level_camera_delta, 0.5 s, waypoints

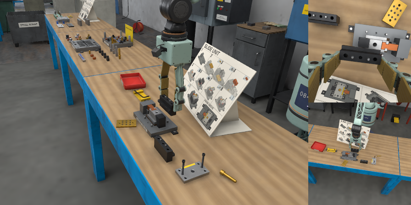R 71 445 859, 0 100 1, -44 -1 90, 95. Camera 580, 1 47 88, 100 -1 0

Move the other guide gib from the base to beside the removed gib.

R529512384500500499490
